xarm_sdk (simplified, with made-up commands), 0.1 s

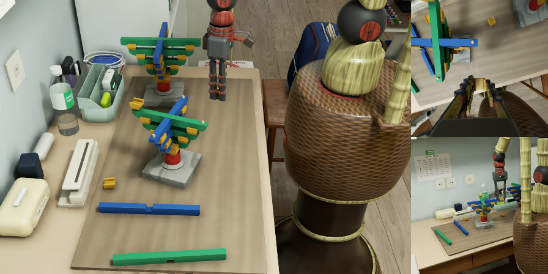R 411 25 251, 0 0 -100, -34 -94 0, 29. Camera 493 1158 955, -3 -79 -61, -100 4 0
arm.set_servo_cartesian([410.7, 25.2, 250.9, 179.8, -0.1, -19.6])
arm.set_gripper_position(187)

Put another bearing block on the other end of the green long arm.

arm.set_servo_cartesian([433.1, 69.6, 272.9, 180.1, 0.1, -21.4])
arm.set_gripper_position(9)
